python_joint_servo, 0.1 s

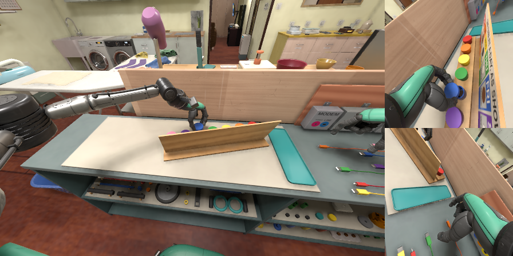R joints 89 80 -76 85 113 -65 -45, 531 -423 138, 0 0 -100, 72 70 1, 52, tips 15 1 124, 15 93 126, 6 44 74, -10 40 66, -22 40 59. L joints 95 46 -92 97 81 -49 20, 574 87 92, -7 -10 -99, -82 57 0, 39, tips 15 -18 124, 24 -72 125, 6 -73 125, -10 -42 56, -22 -42 51. Torso joints 210. Base. Head 12 34. Camera 159 18 464, 71 17 -68, 20 -98 -3
right.servo_j([1.548, 1.395, -1.330, 1.477, 1.977, -1.133, -0.784])
right.gripper.move(0.052)
right.move_thumb(0.015, 0.001, 0.124)
right.move_index(0.015, 0.093, 0.126)
right.move_middle(0.006, 0.044, 0.074)
right.move_ring(-0.010, 0.040, 0.066)
right.move_little(-0.022, 0.040, 0.059)
left.servo_j([1.667, 0.810, -1.599, 1.689, 1.420, -0.847, 0.356])
left.gripper.move(0.039)
left.move_thumb(0.015, -0.018, 0.124)
left.move_index(0.024, -0.072, 0.125)
left.move_middle(0.006, -0.073, 0.125)
left.move_ring(-0.010, -0.042, 0.056)
left.move_little(-0.022, -0.042, 0.051)
torso.move(0.210)
base.move(0.000, 0.000, 0.000)
head.move(0.202, 0.586)

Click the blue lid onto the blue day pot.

right.move_little(-0.021, 0.040, 0.059)
left.servo_j([1.664, 0.804, -1.596, 1.683, 1.427, -0.846, 0.346])
left.gripper.move(0.024)
left.move_thumb(0.016, -0.031, 0.123)
left.move_index(0.024, -0.066, 0.124)
left.move_middle(0.006, -0.067, 0.124)
left.move_ring(-0.011, -0.042, 0.056)
